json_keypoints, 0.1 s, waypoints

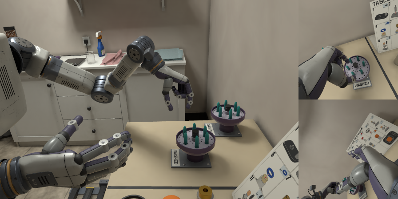R 491 -212 323, 47 87 15, 88 -47 -6, 96, tips 15 -12 123, 21 106 124, 4 106 125, -13 107 122, -28 104 102. L 648 110 206, 7 -32 -95, -99 -17 -2, 26, tips 15 -19 124, 15 -75 125, 6 -43 74, -10 -40 66, -21 -39 59. Camera 628 -562 543, -10 90 -42, 99 8 -7
{"right": {"points": [434.7, -316.7, 305.6, 440.2, -185.2, 326.8, 542.5, -239.4, 319.5], "thumb": [14.9, -12.0, 123.1], "index": [21.1, 105.6, 124.2], "middle": [3.9, 106.3, 125.3], "ring": [-12.6, 106.7, 121.6], "little": [-28.2, 104.3, 102.2]}, "left": {"points": [639.5, 147.7, 319.8, 625.5, 105.8, 205.9, 670.4, 113.5, 206.7], "thumb": [15.3, -18.6, 124.2], "index": [15.3, -75.2, 125.5], "middle": [5.8, -43.2, 74.0], "ring": [-9.7, -40.0, 65.7], "little": [-21.0, -38.8, 59.4]}}

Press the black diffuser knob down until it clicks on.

{"right": {"points": [434.5, -316.4, 305.4, 440.0, -184.9, 326.6, 542.3, -239.2, 319.3]}, "left": {"points": [614.3, 160.1, 324.1, 601.6, 109.6, 213.6, 646.4, 118.4, 213.9], "thumb": [15.1, -18.2, 124.2], "index": [15.3, -75.7, 125.5], "middle": [5.7, -43.5, 73.6], "ring": [-9.7, -40.2, 65.3], "little": [-21.4, -39.1, 58.6]}}
